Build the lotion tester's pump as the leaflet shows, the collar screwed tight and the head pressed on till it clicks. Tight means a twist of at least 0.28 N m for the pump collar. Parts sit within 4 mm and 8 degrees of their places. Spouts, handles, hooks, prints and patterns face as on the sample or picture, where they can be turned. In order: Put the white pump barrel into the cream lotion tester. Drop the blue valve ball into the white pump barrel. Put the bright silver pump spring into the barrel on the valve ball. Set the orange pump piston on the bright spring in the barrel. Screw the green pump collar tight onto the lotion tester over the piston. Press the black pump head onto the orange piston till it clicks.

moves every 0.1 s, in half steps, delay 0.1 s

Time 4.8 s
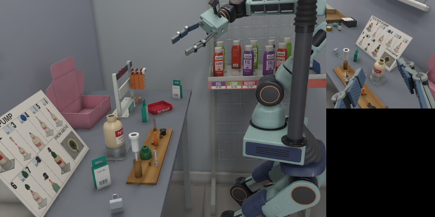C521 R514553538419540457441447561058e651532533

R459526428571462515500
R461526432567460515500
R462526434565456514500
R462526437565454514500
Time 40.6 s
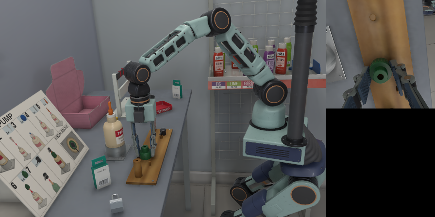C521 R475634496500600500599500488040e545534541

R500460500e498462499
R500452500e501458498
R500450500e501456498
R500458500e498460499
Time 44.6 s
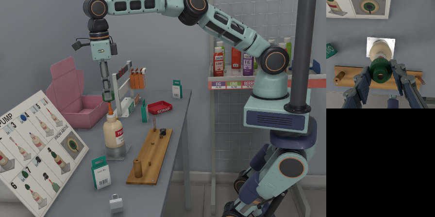C521 R446585512501600500484500599040e526522548

R500546500
R500544500
R500534500
R499524502
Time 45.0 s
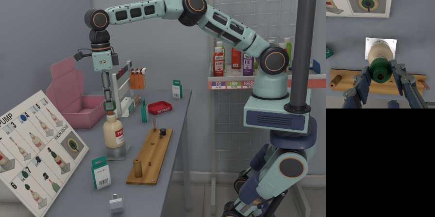C521 R446594512501600500484500599040e525523550

R500516500
R500510500
R500510500
R500512500
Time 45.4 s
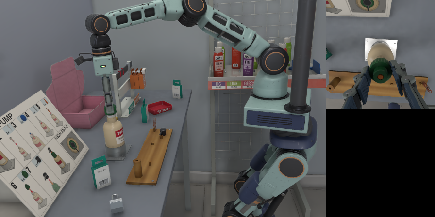C521 R446597512501600500484500599040e525524551

hold
hold
hold
R500506500
R500512500
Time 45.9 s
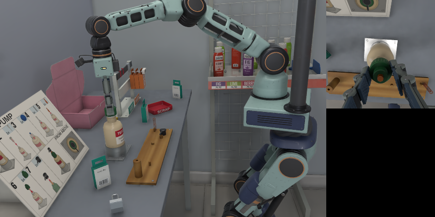C521 R446598512501600500484500599040e525524551

R500516500
R500516500
R500514500
R500510500500506500500
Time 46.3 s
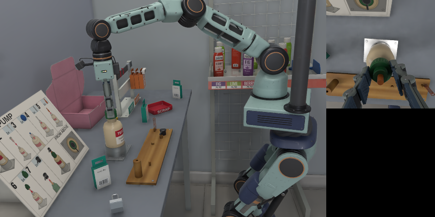C521 R446602512501600500484500599040e524525551

R500506500500544500500
R500504500500584500500
R500506500500602500500
R500506500500604500500
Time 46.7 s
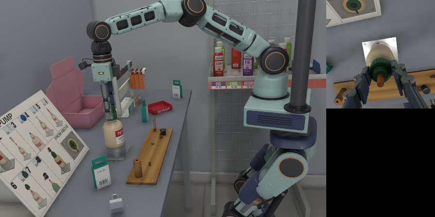C521 R446602512501600499525500597040e525523550

R500506500500606500500
R500506500500606500500
R500506500500606500500
R500506500501606498500
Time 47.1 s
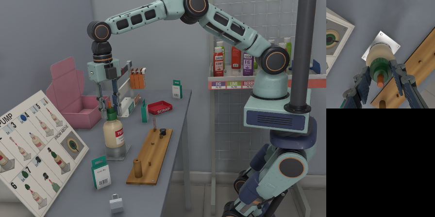C521 R446602512500600499586500550040e527521546

R500506500501606498500
R500506500500608500500
R500506500501608498500
R500506500501606498500
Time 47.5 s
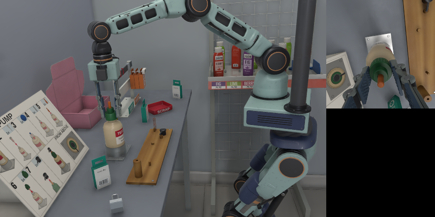C521 R446602512500600499596500473040e528520542

R500506500500606500500
R500506500498608499500
R500506500499606497500
R500506500499608497500
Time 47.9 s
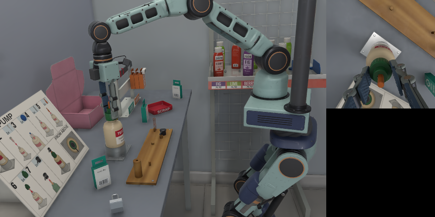C521 R446602512500600499558499418040e529519539

R500506500499608497500
R500506500499606497500
R500506500498606499500
R500506500498606499500
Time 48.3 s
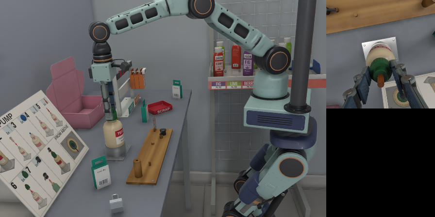C521 R446602512500600500481500402040e530519535

R500506500498606499500
R500506500498606499500
R500506500498608499500
R500506500500608500500
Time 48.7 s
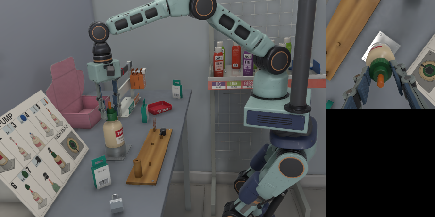C521 R446602512501600500412500453040e531519530

R500506500500606500500
R500506500500608500500
R500506500500608500500
R500506500501608498500
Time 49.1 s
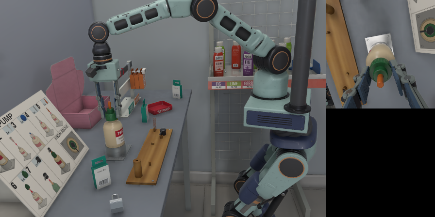C521 R446603512501600500402501519039e532519527

R500506500501608498500
R500506500500604500500
R500506500501578498500
R500506500501550498500
